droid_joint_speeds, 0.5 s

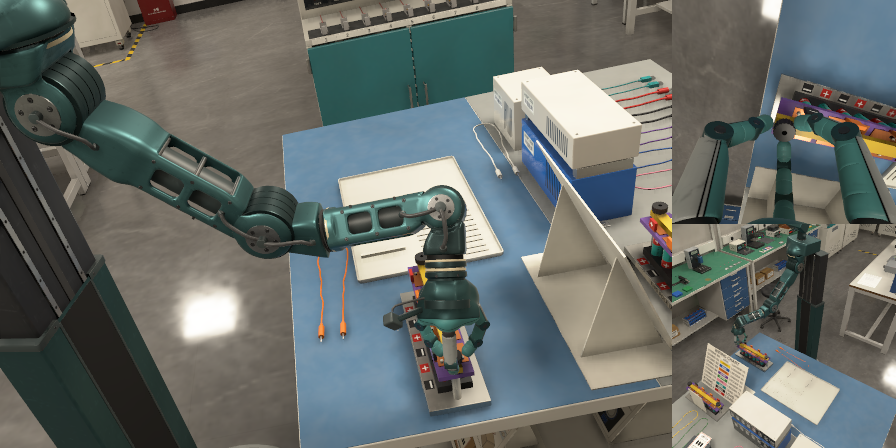R joints -4 40 57 -40 -97 -91, 588 -36 121, 0 0 -100, 0 100 0, 30, tips 0 -24 152, 20 11 152, -21 12 152. Torso joints 784. Base. Camera 645 -724 880, -23 79 -57, 97 16 -18

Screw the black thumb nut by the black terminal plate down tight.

[0.14, -0.41, 0.74, 0.71, 0.81, -1.89, 0.83, 0.000, 0.006, 0.002, -0.007, -0.004, 0.002, 0.009, -0.007, 0.000, 0.000, 0.000, 0.000, 0.000]
